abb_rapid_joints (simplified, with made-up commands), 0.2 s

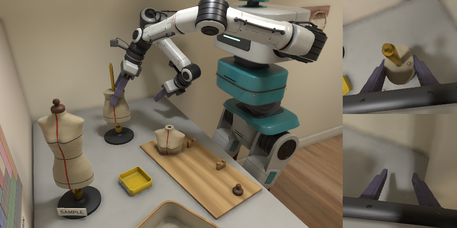R joints 96 16 -132 127 -105 103 8, 318 -273 78, 21 -72 -66, -96 -28 0, 64. L joints 109 -13 -119 67 -88 55 70, 579 -135 178, 49 -11 -87, -23 -97 0, 62. Torso joints 367. Base. Camera 749 808 604, -36 -81 -47, -91 41 -1
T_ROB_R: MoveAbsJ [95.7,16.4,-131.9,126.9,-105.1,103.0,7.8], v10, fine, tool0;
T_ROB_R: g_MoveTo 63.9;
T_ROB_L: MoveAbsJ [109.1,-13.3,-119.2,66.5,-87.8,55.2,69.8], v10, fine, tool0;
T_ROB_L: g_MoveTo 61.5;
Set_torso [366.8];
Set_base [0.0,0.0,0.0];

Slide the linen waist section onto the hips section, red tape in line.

T_ROB_L: g_MoveTo 88.5;
Set_base [-0.1,0.0,0.0];
